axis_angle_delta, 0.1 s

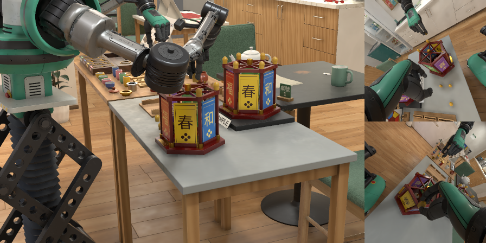R 442 -178 1031, -1 0 -100, 18 98 -1, 13, tips 15 31 124, 24 59 125, 7 59 125, -10 43 56, -22 42 51. L 500 151 1067, -1 0 -100, -11 99 0, 20, tips 15 -23 124, 15 -71 126, 6 -44 74, -10 -41 66, -22 -39 60. Base. Camera -449 -1445 1398, 52 79 -32, 83 -56 -3

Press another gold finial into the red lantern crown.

right position: 4.0 4.1 1.1; rotation: 0.02 -0.09 -1.00 5.5; gripper: 0.0; thumb: 0.1 1.1 -0.3; index: -0.1 -0.6 -0.2; middle: -0.1 -0.4 -0.2; ring: -0.1 -0.1 0.0; little: 0.1 0.0 0.1
left position: 0.0 0.0 0.0; rotation: -0.98 0.21 0.06 0.1; gripper: 2.0; thumb: 0.0 0.0 0.0; index: 0.0 0.0 0.0; middle: 0.0 0.0 0.0; ring: 0.0 0.0 -0.1; little: 0.0 0.0 0.0
base: 0.0 0.0 0.0
